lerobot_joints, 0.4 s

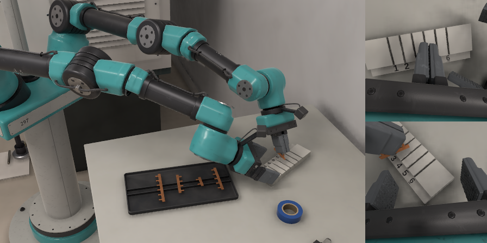R joints -12 83 29 35 28 114, 942 53 46, 61 62 -50, 71 -70 0, 94. L joints -7 81 23 -6 47 -24, 955 126 61, 49 -28 -82, -48 -88 1, 0. Camera 1265 -771 798, -48 66 -58, 81 59 0
{"right_j1.pos": -12.1, "right_j2.pos": 82.5, "right_j3.pos": 28.9, "right_j4.pos": 34.7, "right_j5.pos": 28.1, "right_j6.pos": 114.2, "right_grip.pos": 100, "left_j1.pos": -7.0, "left_j2.pos": 80.7, "left_j3.pos": 22.7, "left_j4.pos": -6.3, "left_j5.pos": 47.4, "left_j6.pos": -24.1, "left_grip.pos": 1}

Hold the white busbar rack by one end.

{"right_j1.pos": -12.1, "right_j2.pos": 82.4, "right_j3.pos": 29.1, "right_j4.pos": 34.8, "right_j5.pos": 28.0, "right_j6.pos": 114.0, "right_grip.pos": 100, "left_j1.pos": -6.9, "left_j2.pos": 81.1, "left_j3.pos": 22.9, "left_j4.pos": -6.7, "left_j5.pos": 46.6, "left_j6.pos": -23.7, "left_grip.pos": 0}
